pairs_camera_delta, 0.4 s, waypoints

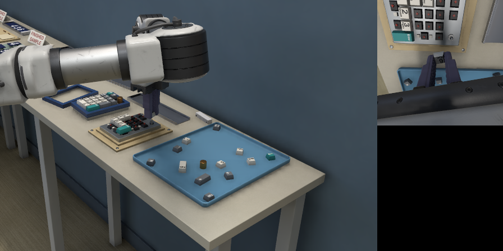R -97 -36 1216, -3 89 45, 54 -37 76, 17. Base. Camera 593, 3 -89 -45

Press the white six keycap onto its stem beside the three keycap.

position x=-36 y=-2 z=+6 rotation rx=+1.5 ry=-40.9 rz=-20.7 grip=-4 | base forward=+0 left=+0 turn_left=+0.0
